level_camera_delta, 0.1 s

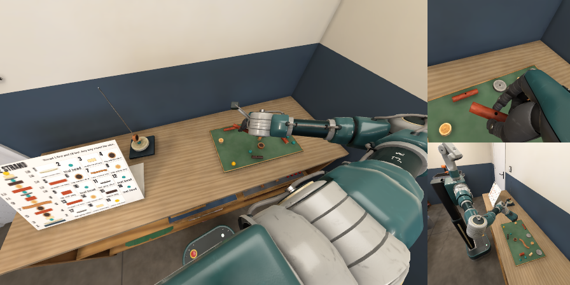R 129 506 440, -32 92 22, 54 -1 84, 4, tips 15 33 124, 16 60 126, 6 44 68, -10 41 61, -21 41 55. Base. Head -28 55. Camera 687, 0 82 58, 100 0 0

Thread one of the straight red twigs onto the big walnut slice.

R448472501501485500496t502506499i501496499m500500500r500500500l500500499 B500500500
